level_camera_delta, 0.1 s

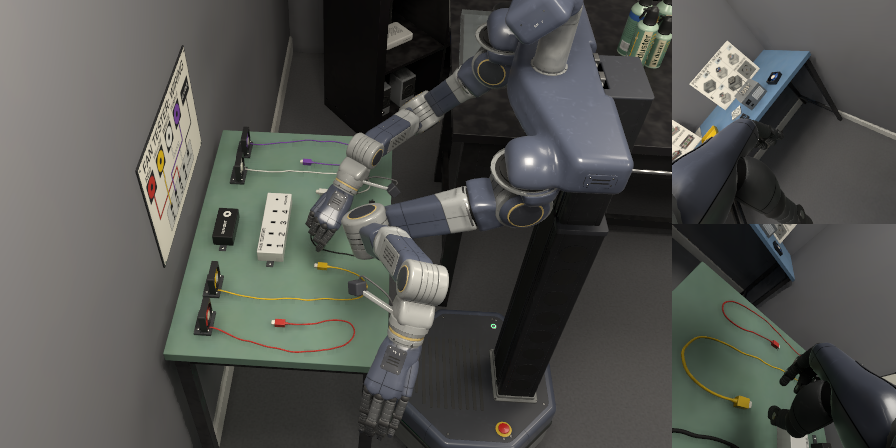R -26 1265 1067, -33 94 -6, -37 -18 -91, 17, tips 15 25 125, 15 69 126, 7 44 74, -9 40 65, -21 39 59. L 79 1102 575, 0 100 1, 43 -1 90, 96, tips 15 12 123, 21 -106 124, 4 -106 125, -13 -107 122, -28 -104 102. Base. Camera 1358, 0 75 66, 100 0 0

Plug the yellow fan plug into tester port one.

R508503497510486502501t500500500i500500500r500500501l500500500 L500500500 B500500500
